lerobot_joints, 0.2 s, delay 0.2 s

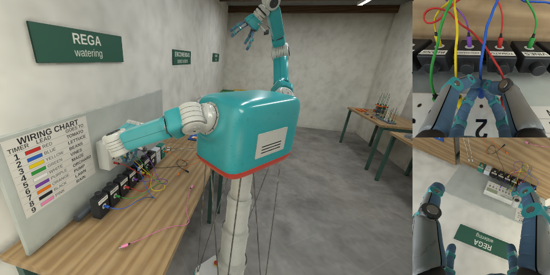R joints 132 64 -41 90 114 -116 -26, 287 -183 875, 57 28 -77, -26 95 15, 126, tips 0 -73 123, 72 0 123, 0 72 123, -72 0 123. L joints 44 53 -48 85 55 -82 30, 525 382 208, 18 14 -97, -98 11 -17, 6, tips 0 5 121, 9 0 121, 0 -14 124, -13 0 124. Torso joints 665. Base. Camera -561 677 777, 73 -58 -36, -60 -80 5
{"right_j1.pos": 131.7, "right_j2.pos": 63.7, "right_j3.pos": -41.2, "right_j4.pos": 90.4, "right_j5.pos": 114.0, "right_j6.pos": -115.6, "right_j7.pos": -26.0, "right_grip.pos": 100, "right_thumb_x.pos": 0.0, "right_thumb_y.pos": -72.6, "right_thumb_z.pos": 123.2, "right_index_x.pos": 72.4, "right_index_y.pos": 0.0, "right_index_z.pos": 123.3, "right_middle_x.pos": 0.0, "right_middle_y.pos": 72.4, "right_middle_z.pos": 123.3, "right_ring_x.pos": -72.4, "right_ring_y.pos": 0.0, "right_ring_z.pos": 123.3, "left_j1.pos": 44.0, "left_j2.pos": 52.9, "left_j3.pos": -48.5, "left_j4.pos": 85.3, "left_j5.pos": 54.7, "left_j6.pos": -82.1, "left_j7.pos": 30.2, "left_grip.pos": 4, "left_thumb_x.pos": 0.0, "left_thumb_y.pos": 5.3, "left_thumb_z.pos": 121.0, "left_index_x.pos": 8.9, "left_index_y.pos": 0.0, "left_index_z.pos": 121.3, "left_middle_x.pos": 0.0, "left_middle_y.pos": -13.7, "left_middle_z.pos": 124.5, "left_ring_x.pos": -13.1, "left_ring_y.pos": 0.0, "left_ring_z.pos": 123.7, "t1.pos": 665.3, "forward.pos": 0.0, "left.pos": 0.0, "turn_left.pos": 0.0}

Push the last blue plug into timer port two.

{"right_j1.pos": 131.7, "right_j2.pos": 63.7, "right_j3.pos": -41.2, "right_j4.pos": 90.4, "right_j5.pos": 114.0, "right_j6.pos": -115.6, "right_j7.pos": -26.1, "right_grip.pos": 100, "right_thumb_x.pos": 0.0, "right_thumb_y.pos": -72.5, "right_thumb_z.pos": 123.2, "right_index_x.pos": 72.3, "right_index_y.pos": 0.0, "right_index_z.pos": 123.3, "right_middle_x.pos": 0.0, "right_middle_y.pos": 72.3, "right_middle_z.pos": 123.3, "right_ring_x.pos": -72.3, "right_ring_y.pos": 0.0, "right_ring_z.pos": 123.3, "left_j1.pos": 44.5, "left_j2.pos": 52.1, "left_j3.pos": -48.6, "left_j4.pos": 82.1, "left_j5.pos": 54.5, "left_j6.pos": -80.6, "left_j7.pos": 28.3, "left_grip.pos": 0, "left_thumb_x.pos": 0.0, "left_thumb_y.pos": -7.8, "left_thumb_z.pos": 112.0, "left_index_x.pos": -11.1, "left_index_y.pos": 0.0, "left_index_z.pos": 107.3, "left_middle_x.pos": 0.0, "left_middle_y.pos": 14.3, "left_middle_z.pos": 105.5, "left_ring_x.pos": 12.9, "left_ring_y.pos": 0.0, "left_ring_z.pos": 106.7, "t1.pos": 665.4, "forward.pos": 0.1, "left.pos": 0.0, "turn_left.pos": 0.0}
